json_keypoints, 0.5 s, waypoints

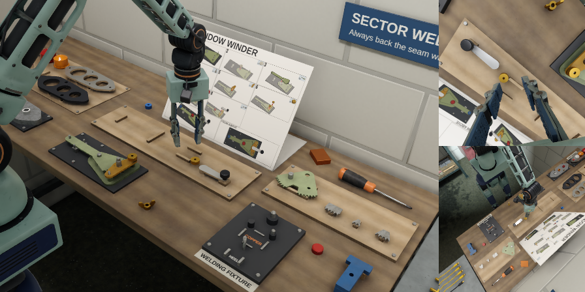R 546 -12 102, 0 0 -100, -83 56 0, 43. Base. Camera -213 -705 798, 65 50 -58, 63 -77 4
{"arm": {"points": [546.2, -11.6, 222.0, 572.8, -29.4, 102.0, 520.2, 6.1, 101.9]}, "base": [0.0, 0.0, 0.000]}

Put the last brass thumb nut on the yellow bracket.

{"arm": {"points": [561.8, -25.7, 185.4, 593.8, -31.6, 65.6, 531.3, -20.6, 65.2]}, "base": [-0.2, 0.3, 0.000]}
